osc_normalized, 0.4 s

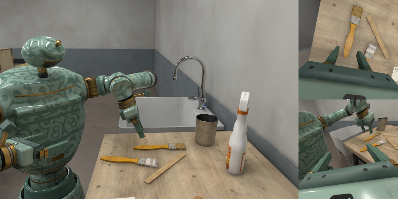R 437 -124 1030, -20 97 -16, 98 21 6, 110. L 528 187 978, 29 26 -92, 73 -68 4, 54. Camera 1047 -358 1356, -63 72 -31, 75 66 1

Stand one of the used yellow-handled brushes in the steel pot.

[0.000, 0.000, 0.000, 0.000, 0.000, 0.000, -1.00, -0.008, -0.023, -0.061, 0.079, 0.007, -0.061, 0.02]
